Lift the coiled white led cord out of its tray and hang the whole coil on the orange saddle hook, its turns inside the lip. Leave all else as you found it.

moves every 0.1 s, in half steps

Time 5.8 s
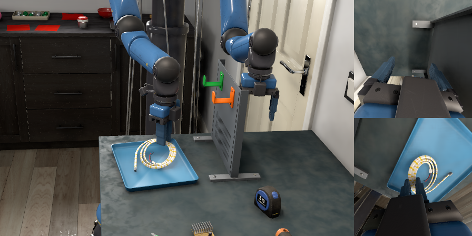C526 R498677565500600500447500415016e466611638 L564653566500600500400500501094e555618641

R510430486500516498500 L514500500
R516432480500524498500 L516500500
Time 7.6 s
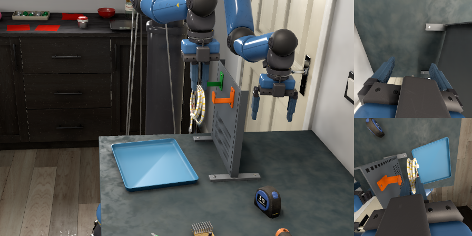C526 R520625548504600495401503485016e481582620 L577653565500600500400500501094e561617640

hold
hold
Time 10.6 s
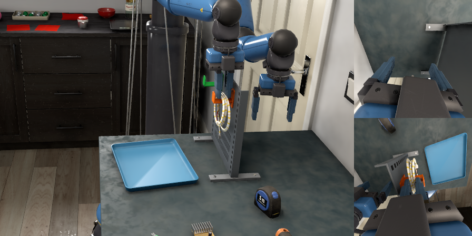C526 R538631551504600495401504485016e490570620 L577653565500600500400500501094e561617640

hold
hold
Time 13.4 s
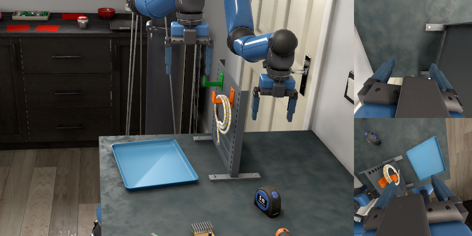C526 R512614547503600495400503499094e478581618 L577653565500600500400500501094e561617640

hold
hold
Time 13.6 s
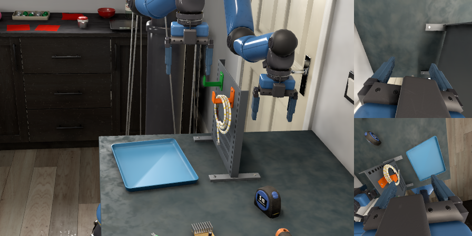C526 R512614547503600495400503499094e478581618 L577653565500600500400500501094e561617640

hold
hold
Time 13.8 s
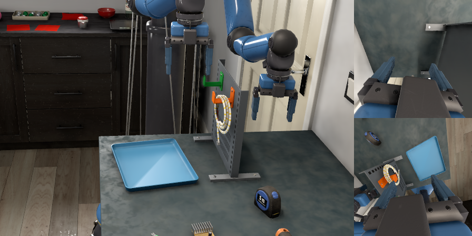C526 R512614547503600495400503499094e478581618 L577653565500600500400500501094e561617640

done
